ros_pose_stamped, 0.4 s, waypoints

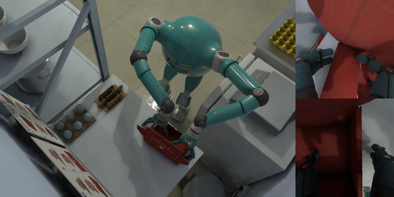R 602 106 20, 29 -7 -95, -8 -100 4, 126, tips 0 -75 145, 12 74 146, -12 74 147. L 667 285 55, 71 -5 -70, 12 -97 20, 53, tips 0 35 132, 12 -33 133, -12 -36 133. Base. Camera 1053 287 1376, -40 -21 -89, -53 84 4
right_pose: {position: {x: 0.6016, y: 0.1055, z: 0.0201}, orientation: {x: 0.988, y: -0.038, z: 0.150, w: 0.028}}
right_gripper: {position: 0.1261}
right_thumb: {thumb_x: 0.0000, thumb_y: -0.0752, thumb_z: 0.1449}
right_index: {index_x: 0.0115, index_y: 0.0740, index_z: 0.1464}
right_middle: {middle_x: -0.0115, middle_y: 0.0741, middle_z: 0.1465}
left_pose: {position: {x: 0.6671, y: 0.2852, z: 0.0554}, orientation: {x: 0.918, y: 0.093, z: 0.379, w: 0.068}}
left_gripper: {position: 0.0527}
left_thumb: {thumb_x: 0.0000, thumb_y: 0.0353, thumb_z: 0.1322}
left_index: {index_x: 0.0115, index_y: -0.0334, index_z: 0.1335}
left_middle: {middle_x: -0.0115, middle_y: -0.0355, middle_z: 0.1334}
base: {forward: 0.0000, left: 0.0000, turn_left: 0.000}

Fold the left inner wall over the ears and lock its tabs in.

right_pose: {position: {x: 0.6010, y: 0.1052, z: 0.0116}, orientation: {x: 0.988, y: -0.034, z: 0.147, w: 0.045}}
right_thumb: {thumb_x: 0.0000, thumb_y: -0.0730, thumb_z: 0.1464}
right_index: {index_x: 0.0115, index_y: 0.0744, index_z: 0.1462}
right_middle: {middle_x: -0.0115, middle_y: 0.0740, middle_z: 0.1463}
left_pose: {position: {x: 0.6726, y: 0.2847, z: 0.0456}, orientation: {x: 0.932, y: -0.004, z: 0.362, w: 0.027}}
left_gripper: {position: 0.0448}
left_thumb: {thumb_x: 0.0000, thumb_y: 0.0308, thumb_z: 0.1297}
left_index: {index_x: 0.0115, index_y: -0.0284, index_z: 0.1307}
left_middle: {middle_x: -0.0115, middle_y: -0.0328, middle_z: 0.1333}
base: {forward: 0.0001, left: 0.0000, turn_left: 0.000}
